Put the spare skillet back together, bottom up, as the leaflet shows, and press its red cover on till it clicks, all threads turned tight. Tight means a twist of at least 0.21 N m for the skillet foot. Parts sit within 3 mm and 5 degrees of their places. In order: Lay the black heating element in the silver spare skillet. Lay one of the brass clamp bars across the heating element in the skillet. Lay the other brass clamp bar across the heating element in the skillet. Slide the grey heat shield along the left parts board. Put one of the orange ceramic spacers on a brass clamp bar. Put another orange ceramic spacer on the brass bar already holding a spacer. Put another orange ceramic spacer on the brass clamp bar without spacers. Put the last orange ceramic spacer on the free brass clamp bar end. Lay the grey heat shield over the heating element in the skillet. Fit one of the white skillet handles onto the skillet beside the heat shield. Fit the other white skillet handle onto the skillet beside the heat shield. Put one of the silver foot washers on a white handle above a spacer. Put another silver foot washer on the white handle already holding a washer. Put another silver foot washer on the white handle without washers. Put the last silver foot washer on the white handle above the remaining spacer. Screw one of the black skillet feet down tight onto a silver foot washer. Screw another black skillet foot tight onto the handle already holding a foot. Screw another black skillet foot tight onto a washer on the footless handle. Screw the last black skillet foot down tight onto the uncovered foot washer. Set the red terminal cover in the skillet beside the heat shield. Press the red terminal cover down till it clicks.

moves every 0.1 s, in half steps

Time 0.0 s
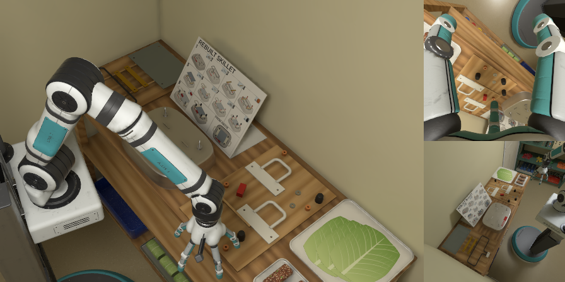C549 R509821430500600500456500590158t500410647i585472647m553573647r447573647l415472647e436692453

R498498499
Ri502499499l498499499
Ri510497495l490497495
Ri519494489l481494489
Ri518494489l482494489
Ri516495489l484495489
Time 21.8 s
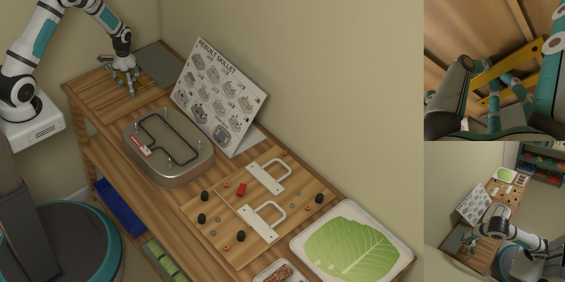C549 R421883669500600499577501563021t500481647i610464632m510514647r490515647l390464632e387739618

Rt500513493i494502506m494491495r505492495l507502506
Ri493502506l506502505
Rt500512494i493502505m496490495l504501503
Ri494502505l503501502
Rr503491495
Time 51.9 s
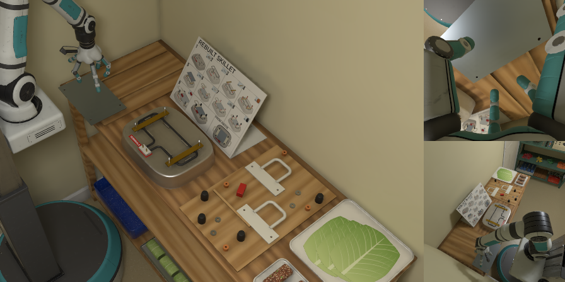C549 R392855646500600500577501563088t500442647i613463629m528539647r472540647l389464631e364712590

Rt500509500m493490500r507490500
Rt500510499m493490499r507490499 B500498500
Rt500510499m493490499r507490499 B500492500
Rt500511500m493490500r507490500 B500485500
Rt500511500m493491500r507491500 B500477500
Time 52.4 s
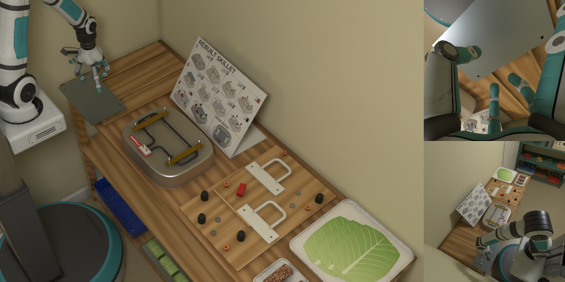C549 R394855644500600499577501563054t500457647i613463629m518525647r482525646l389464631e366712587

Rt500511500m497496500r503496500 B500470500
Rt500511500m497496500r503496500 B500463501
Rt500511500 B500457501
Rt500504500m499499500r501499500 B500451500
Rt500504498i499501501m497496498r503496498l500500499 B500446500
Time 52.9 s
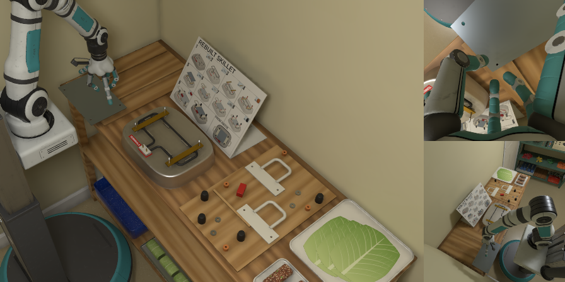C549 R408855627500600500577501563034t500473647i613463629m514519647r486519647l389464631e379712571

Rt500502500i500501500m500499500r500499500l499499498 B500441500
Rt500501500i500500499l498499498 B500438501
Rt500503499i499500501m498498499r501498499l498499498 B500435501
Rt500508497i494501505m496494497r504494497l501500500 B500432500
Rt500502500i501500499m500501500r500501500l497499497 B500431500
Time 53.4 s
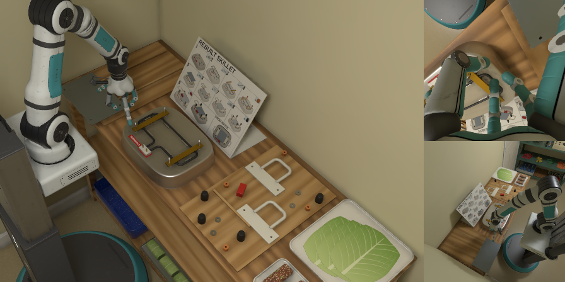C549 R430855600500600500577501564026t500477645i611464631m512516645r488516645l391464633e402712544

Rt500500501i501500499m500501500r500501500l497499497 B500431501
Rt500498502i504499497m503504502r497504502l495499495 B500431501
B500432500
Rl497499498 B500434500
Rl498499498 B500437501
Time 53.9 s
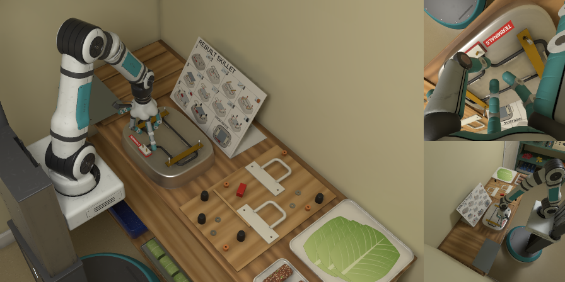C549 R455855571499600500577501564030t500477646i613464629m513518647r487518647l391465633e426712515

Rl496499496 B500441501
B500446500
B500451500
B500456500
B500462500
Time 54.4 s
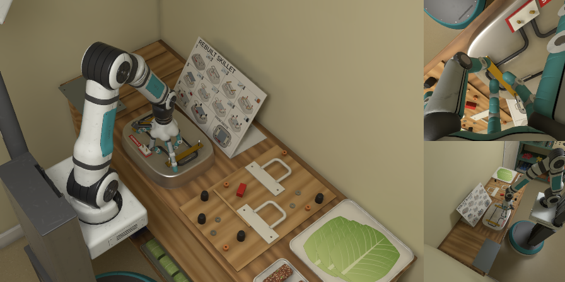C549 R474855548499600500577501564030t500477647i613464629m513518647r486519647l387464629e445712492

B500469500
B500477501
B500484501
B500492500
hold
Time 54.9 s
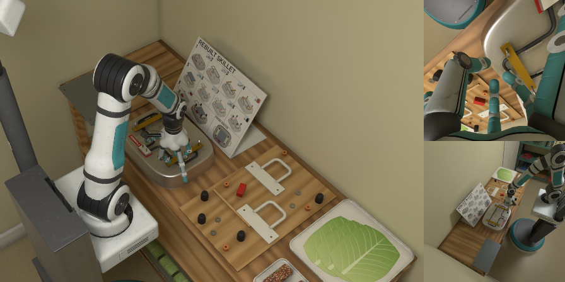C549 R481855539499600500577501564030t500477647i613464629m513518647r486519647l387464629e453712483

hold
R514502476500506500500
R532506447500512500500
R548510424500520500500
R556512410500528500500
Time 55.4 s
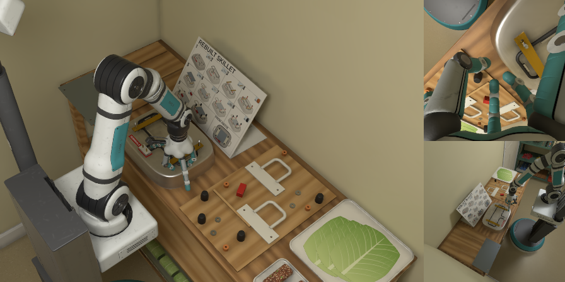C549 R487857530499600500582501557030t500477647i613464629m513518647r486519647l387464629e455711480

R560514403501534498500
R561514402499540497500
R561516402498544499500
R564518401498546499500
R562518400498548499500
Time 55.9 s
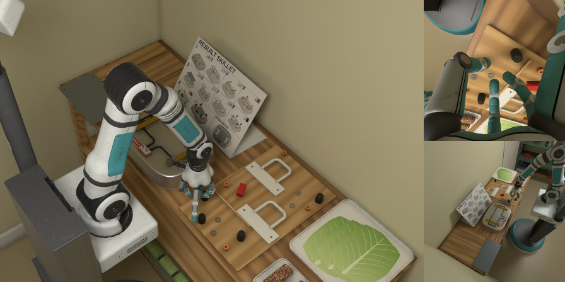C549 R504861503499600500598501521030t500477647i613464629m514518647r486519647l387464629e462711472

R562520400498546499500
R562522400498544499500
R563524403499540497500
R558524411499534497500
R550526420498528499500
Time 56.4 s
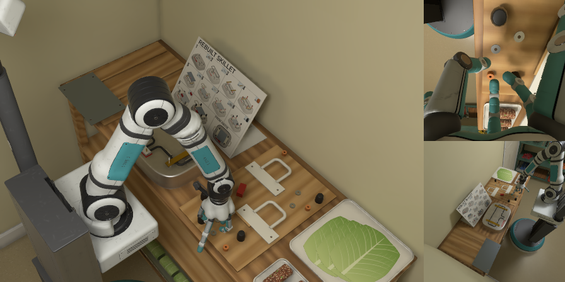C549 R519867479500600501599501485030t500477647i613464629m513518647r486519647l387464629e475715464

R539528439498518499500
R526526460498510499500
R512516479498506499500
hold
hold
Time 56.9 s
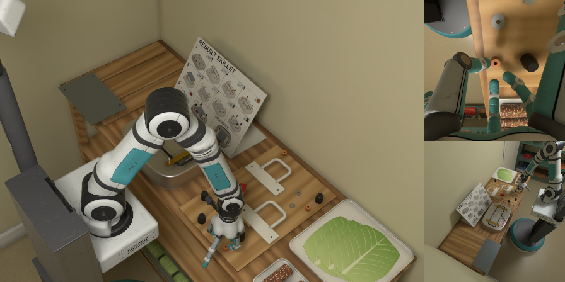C549 R527873467500600500596500472030t500477647i613464629m514518647r486519647l387464629e483719461

hold
hold
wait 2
R500500500
hold
hold
